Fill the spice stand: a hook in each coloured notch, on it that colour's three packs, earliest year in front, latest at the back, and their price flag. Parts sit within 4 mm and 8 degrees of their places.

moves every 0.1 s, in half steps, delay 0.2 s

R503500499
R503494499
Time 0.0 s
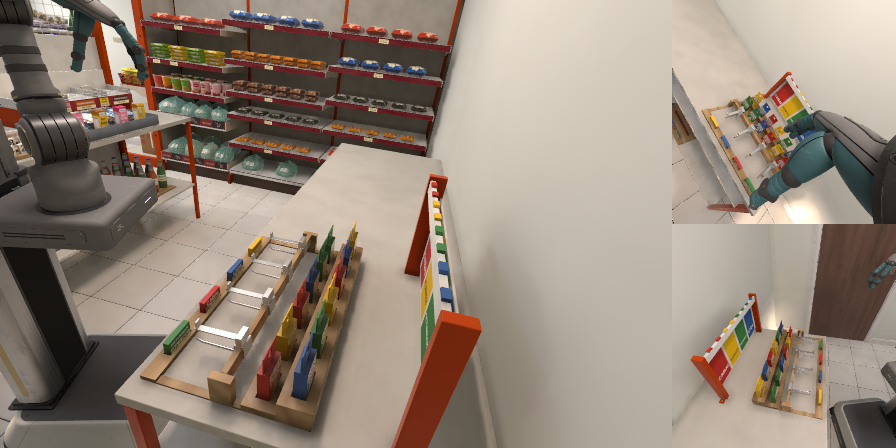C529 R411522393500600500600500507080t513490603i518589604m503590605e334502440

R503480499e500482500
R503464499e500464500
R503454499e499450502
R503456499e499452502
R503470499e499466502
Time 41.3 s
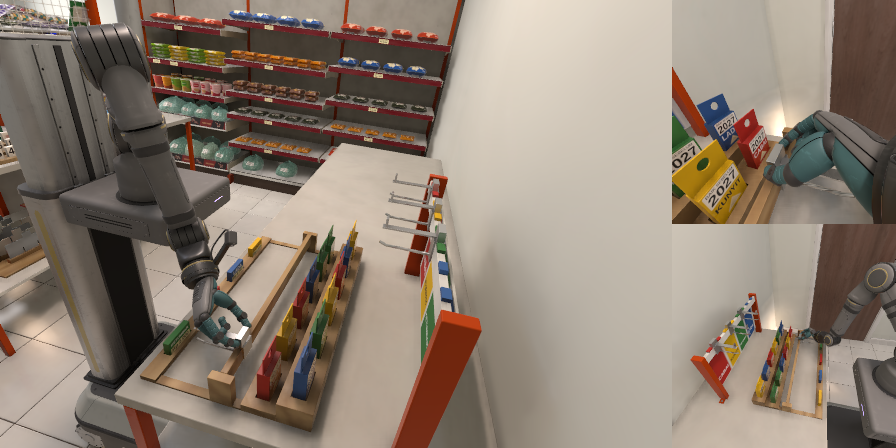C529 R470617349578559482477500403016t513519605i513559605m505536562e415517390

Rt501511497i501488497m500500498
Rt501517496i502482495m500500497
hold
Rt501516496m500500497
Rm500500497
hold
Rm500500497
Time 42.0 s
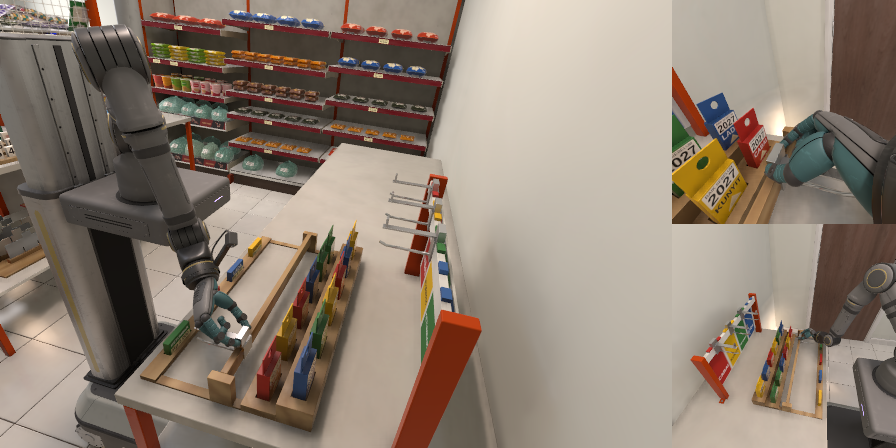C529 R470617349578559482477500403014t513520604i513557605m505536557e415518390

hold
hold
Rm500500498
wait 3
R500480500m500501499
R500460500
R500434500
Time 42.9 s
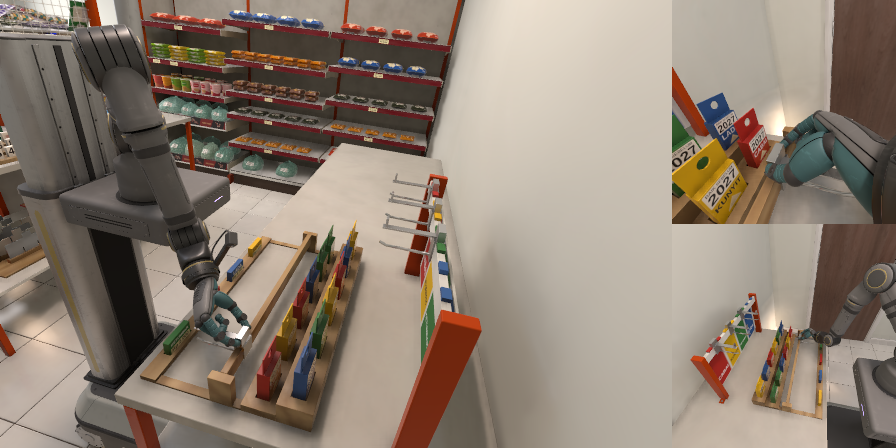C529 R470617349578559482477500403014t512520604i512557605m506537553e415517390

R503416499
R512396496
R525380493
R545374491
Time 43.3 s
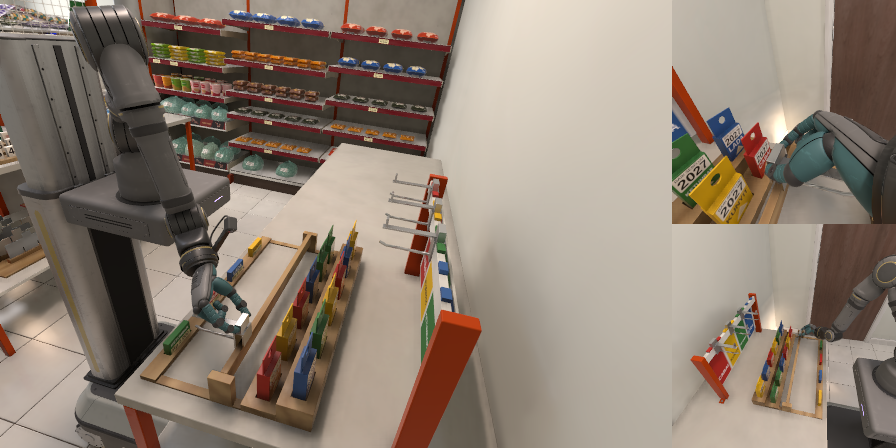C529 R471606349578559481477500403014t512520604i512557605m506537553e411508398

R564376487
R582386484
R596396482
R609406478
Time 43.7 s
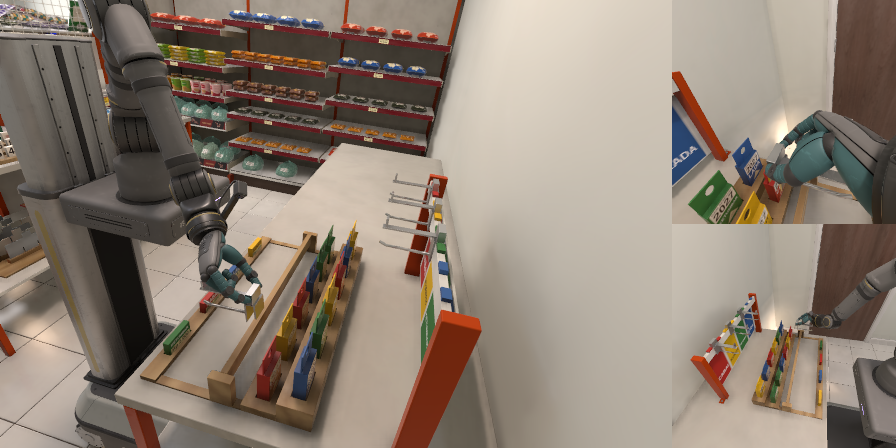C529 R479587346578559481477500403014t512520604i512557605m506537553e409500410

R618414477
R621418474
R623420475e549520497
R622420477e551526491
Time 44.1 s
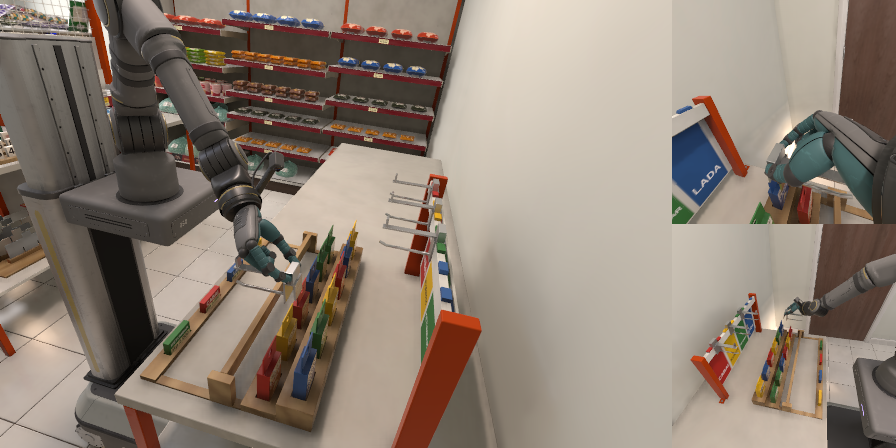C529 R496573342578559481477500403014t512520604i512557605m506537553e413500414

R622422477
R622424477
R623430475
R620446476
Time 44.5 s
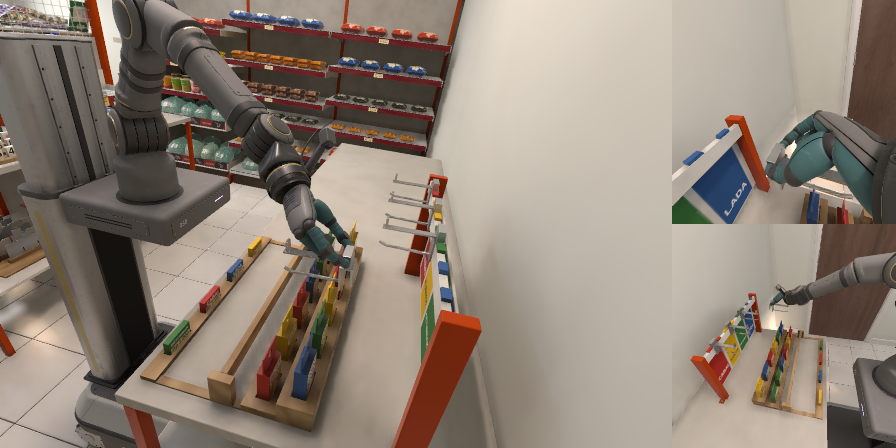C529 R514561338578559481477500403014t512520604i512557605m505537553e422504411

R611464477
R593484480
R570494483
R542500487
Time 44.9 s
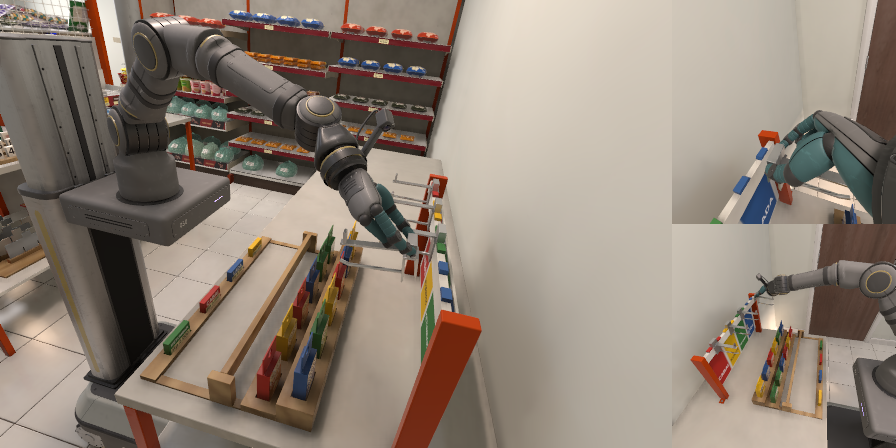C529 R532554334578560482477500403014t512520604i512557605m506537553e431515405

hold
hold
hold
hold
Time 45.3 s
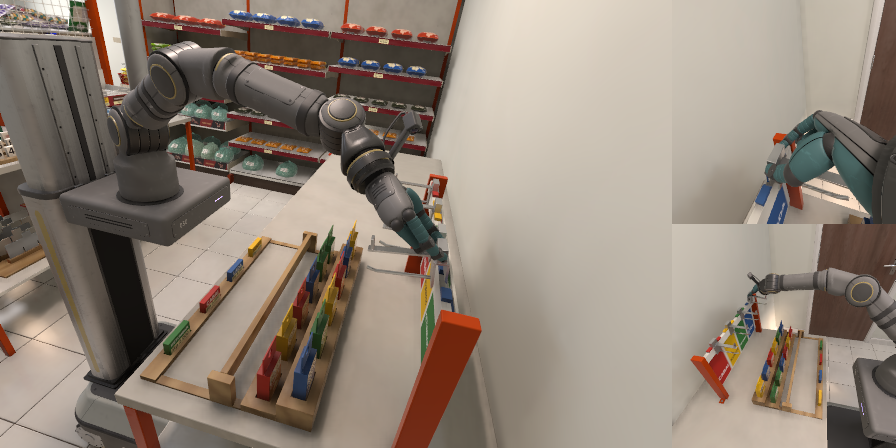C529 R538554333578559482477500403014t512520604i512557605m506537553e436522403

hold
R500498500
hold
R504498500499500502500
R510498498500500506500
R514496497500500511500
R517496496499502513500
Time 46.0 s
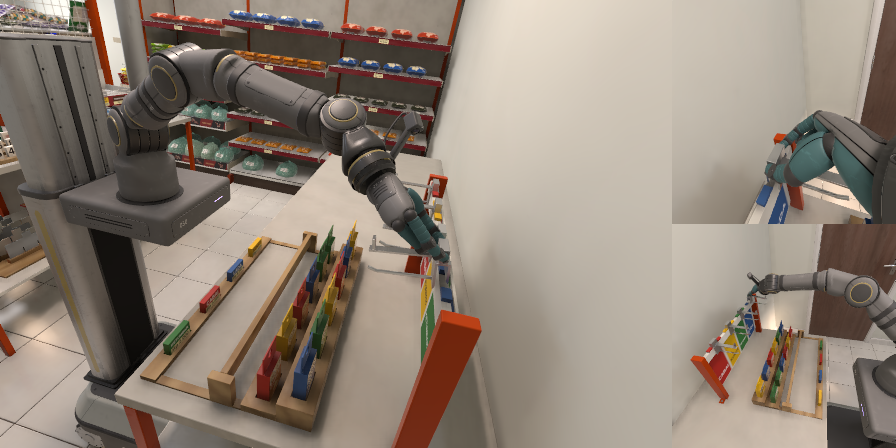C529 R538554332578560481477499403014t512520604i512557605m506537553e436523403

R516496498499502513500
R514500497500500511500
R509508499
R503518499
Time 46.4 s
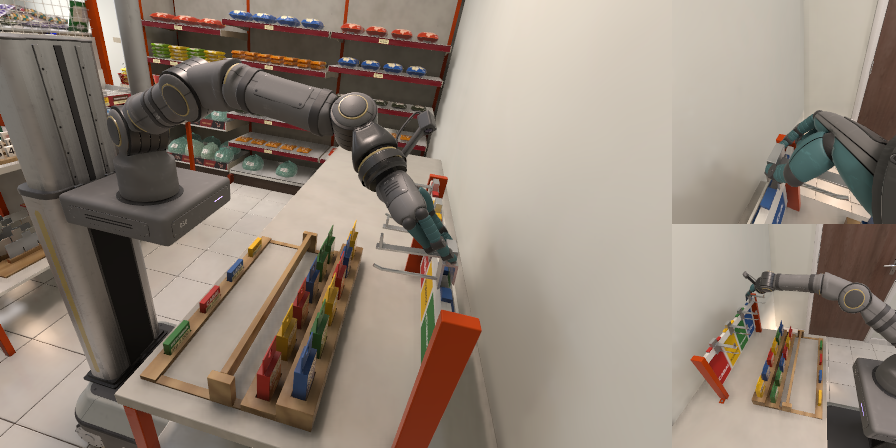C529 R541554332574565481477498403014t512520604i512557605m506537553e441529402

R500526500
R498532499
R498534499
R498536499
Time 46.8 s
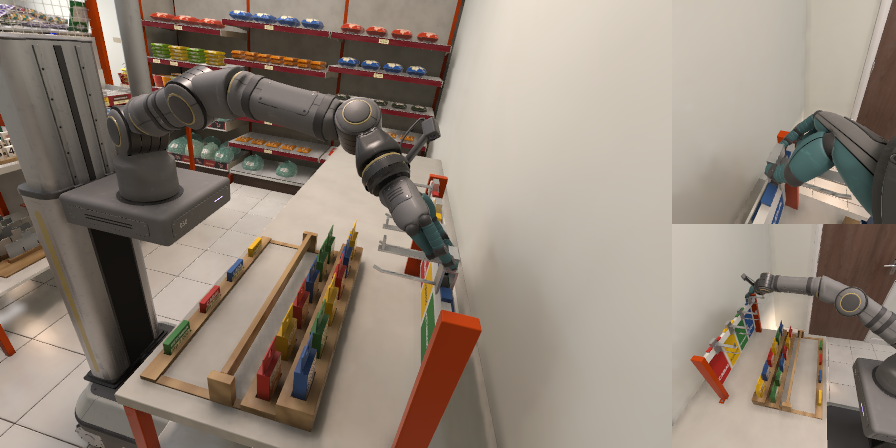C529 R541557332573566481477498403014t512520604i512557605m506537553e441530402

R498526499
hold
hold
hold
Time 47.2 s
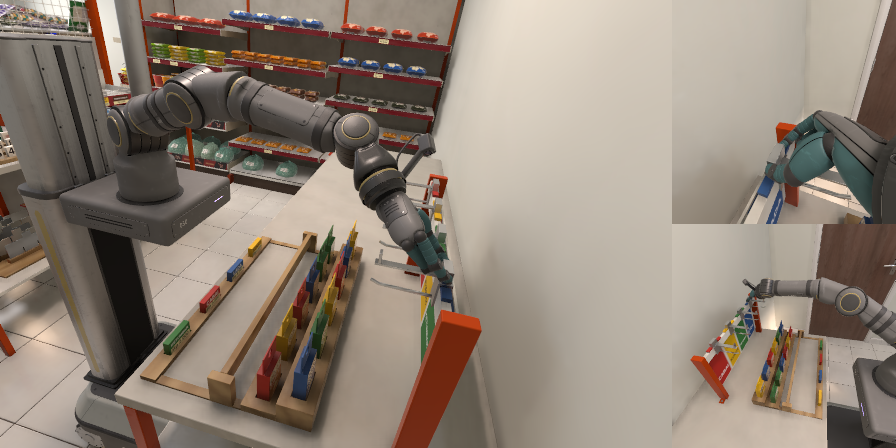C529 R541562332573566481477498403014t512520604i512557605m506537553e441530402

hold
R500500500t501512497i502488497
Rt500504499i500496499
R500500500t500499500i500501500
Rt500499500i500501500
Rt500498500i500502500
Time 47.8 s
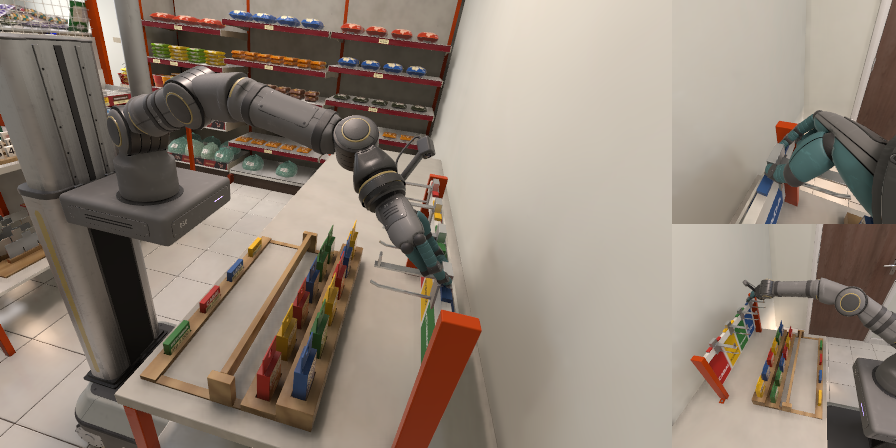C529 R541562332573566481477498403015t512519604i512558605m506537553e441531402

Rt500498500i500502500
Rt500494500i500506500m500500501
Rt500492500i500506500m500499505
R500500500t500492500m500498506
Rt500494500m500499506
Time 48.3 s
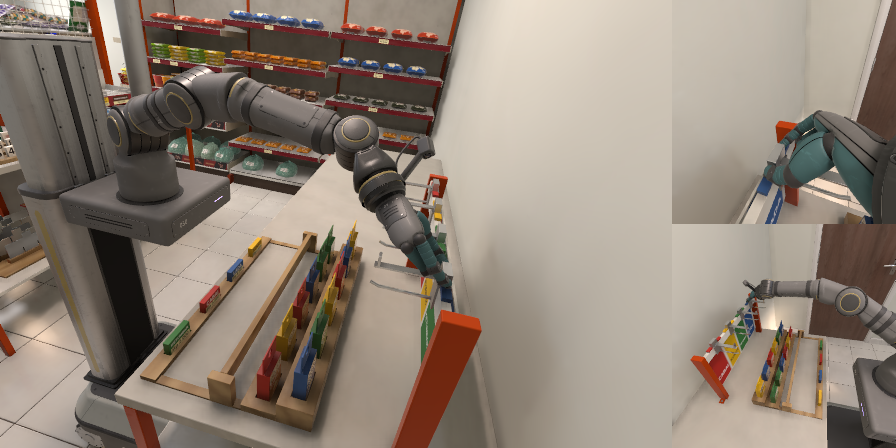C529 R541562332573566481477498403022t513515604i512563605m505537553e441531402

Rt500496500i501501500m500500505
hold
R497496501
R488480502500500494500t500500501
